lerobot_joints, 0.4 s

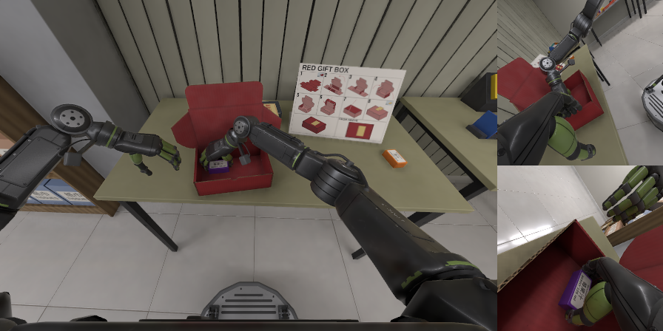R joints 67 -1 -68 51 84 -61 -63, 557 117 807, 21 4 -98, -16 99 0, 73, tips 15 5 124, 21 94 126, 4 94 125, -13 93 122, -27 89 109. L joints 45 60 -34 97 107 -79 -54, 451 264 916, 3 -14 -99, -19 97 -15, 70, tips 15 -4 125, 21 -89 126, 4 -89 125, -12 -89 122, -28 -91 108. Torso joints 367. Base. Head 0 49. Camera 101 3 1333, 66 0 -75, 0 -100 0
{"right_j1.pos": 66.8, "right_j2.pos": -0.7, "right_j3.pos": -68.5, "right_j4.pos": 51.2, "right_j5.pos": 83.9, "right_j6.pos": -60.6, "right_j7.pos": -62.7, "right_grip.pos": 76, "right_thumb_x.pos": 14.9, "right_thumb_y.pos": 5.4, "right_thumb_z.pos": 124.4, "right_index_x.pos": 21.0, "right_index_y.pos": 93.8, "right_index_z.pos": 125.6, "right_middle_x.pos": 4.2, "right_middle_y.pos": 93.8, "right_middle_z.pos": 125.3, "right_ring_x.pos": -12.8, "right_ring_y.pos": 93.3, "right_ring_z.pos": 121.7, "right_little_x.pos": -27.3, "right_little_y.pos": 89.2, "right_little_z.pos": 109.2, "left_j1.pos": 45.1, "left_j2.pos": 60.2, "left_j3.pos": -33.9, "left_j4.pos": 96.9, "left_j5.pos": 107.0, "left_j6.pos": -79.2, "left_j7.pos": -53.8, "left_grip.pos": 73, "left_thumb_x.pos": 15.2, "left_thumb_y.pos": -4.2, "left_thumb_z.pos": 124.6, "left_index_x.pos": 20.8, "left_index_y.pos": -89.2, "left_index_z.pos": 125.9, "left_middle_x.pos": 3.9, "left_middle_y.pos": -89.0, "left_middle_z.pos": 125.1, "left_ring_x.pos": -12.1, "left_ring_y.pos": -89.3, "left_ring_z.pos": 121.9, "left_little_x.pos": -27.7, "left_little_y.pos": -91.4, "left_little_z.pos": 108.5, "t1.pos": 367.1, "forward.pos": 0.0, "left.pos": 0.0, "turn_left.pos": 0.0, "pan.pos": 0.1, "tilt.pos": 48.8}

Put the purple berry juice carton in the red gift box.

{"right_j1.pos": 66.8, "right_j2.pos": -0.7, "right_j3.pos": -68.5, "right_j4.pos": 51.0, "right_j5.pos": 83.9, "right_j6.pos": -60.6, "right_j7.pos": -62.9, "right_grip.pos": 81, "right_thumb_x.pos": 14.9, "right_thumb_y.pos": 1.9, "right_thumb_z.pos": 124.3, "right_index_x.pos": 21.0, "right_index_y.pos": 96.8, "right_index_z.pos": 125.3, "right_middle_x.pos": 4.3, "right_middle_y.pos": 96.8, "right_middle_z.pos": 125.3, "right_ring_x.pos": -12.4, "right_ring_y.pos": 97.3, "right_ring_z.pos": 121.7, "right_little_x.pos": -27.4, "right_little_y.pos": 92.8, "right_little_z.pos": 108.0, "left_j1.pos": 45.2, "left_j2.pos": 60.1, "left_j3.pos": -33.9, "left_j4.pos": 96.9, "left_j5.pos": 107.0, "left_j6.pos": -79.3, "left_j7.pos": -53.7, "left_grip.pos": 73, "left_thumb_x.pos": 15.3, "left_thumb_y.pos": -3.9, "left_thumb_z.pos": 124.6, "left_index_x.pos": 20.8, "left_index_y.pos": -89.2, "left_index_z.pos": 125.8, "left_middle_x.pos": 4.0, "left_middle_y.pos": -88.8, "left_middle_z.pos": 125.2, "left_ring_x.pos": -12.0, "left_ring_y.pos": -89.5, "left_ring_z.pos": 121.9, "left_little_x.pos": -27.8, "left_little_y.pos": -91.4, "left_little_z.pos": 108.5, "t1.pos": 367.1, "forward.pos": 0.0, "left.pos": -0.1, "turn_left.pos": 0.0, "pan.pos": 0.2, "tilt.pos": 48.8}
